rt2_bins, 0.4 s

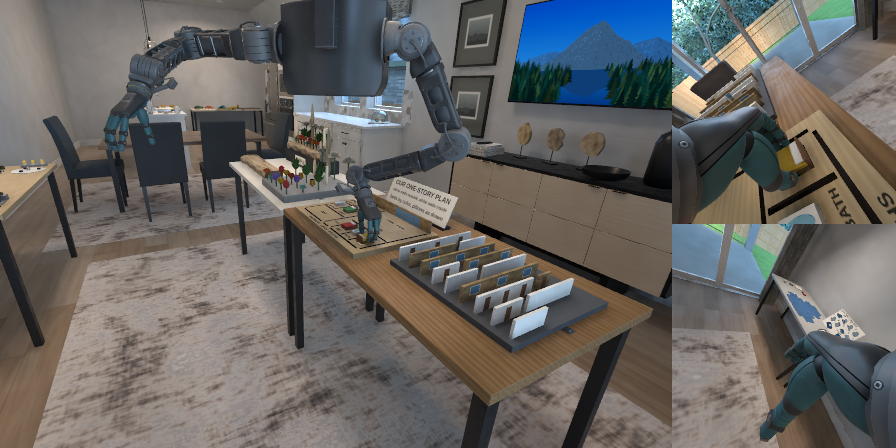R 391 -471 1207, 0 0 -100, 100 -1 0, 96, tips 15 -12 123, 21 106 124, 4 106 125, -13 107 122. L 62 145 866, 1 -1 -100, -73 -68 0, 35, tips 15 -20 124, 23 -70 125, 6 -71 125, -10 -43 56. Base. Camera 1198 328 1366, -90 -24 -37, -26 97 2

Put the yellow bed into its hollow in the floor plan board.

0 128 128 128 128 128 128 0 128 128 128 128 128 128 128 128 128 128 128 128 128 128 121 128 128 128 201 128 128 128 129 129 127 128 128 128 128 128 128 128 128 128
